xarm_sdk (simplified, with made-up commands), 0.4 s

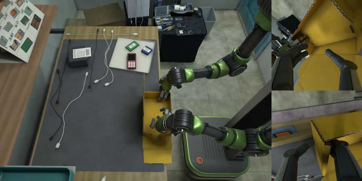R 496 -112 822, 28 25 -93, 0 97 26, 9, tips 0 -14 144, 12 12 146, -12 12 147. L 520 55 915, 11 -64 -76, 74 57 -37, 46, tips 0 32 146, 12 -31 147, -12 -30 147. Base. Camera 623 476 1890, 1 -51 -86, -100 -1 -1
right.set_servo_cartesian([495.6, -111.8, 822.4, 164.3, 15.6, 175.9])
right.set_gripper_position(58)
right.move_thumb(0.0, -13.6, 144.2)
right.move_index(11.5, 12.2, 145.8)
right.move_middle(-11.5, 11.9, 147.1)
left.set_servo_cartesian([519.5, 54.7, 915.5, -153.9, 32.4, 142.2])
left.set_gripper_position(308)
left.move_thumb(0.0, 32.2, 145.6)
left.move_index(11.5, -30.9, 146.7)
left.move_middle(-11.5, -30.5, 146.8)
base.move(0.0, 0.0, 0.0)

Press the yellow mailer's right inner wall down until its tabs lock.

right.set_servo_cartesian([496.1, -112.1, 822.0, 164.3, 15.4, 175.9])
right.set_gripper_position(0)
right.move_thumb(0.0, -12.0, 143.7)
right.move_index(11.5, 11.6, 146.2)
right.move_middle(-11.5, 8.2, 146.0)
left.set_servo_cartesian([523.6, 12.6, 920.4, -151.2, 22.3, 157.9])
left.set_gripper_position(311)
left.move_thumb(0.0, 31.9, 145.7)
left.move_index(11.5, -30.9, 146.9)
left.move_middle(-11.5, -30.6, 146.9)
base.move(-0.1, 0.0, 0.0)
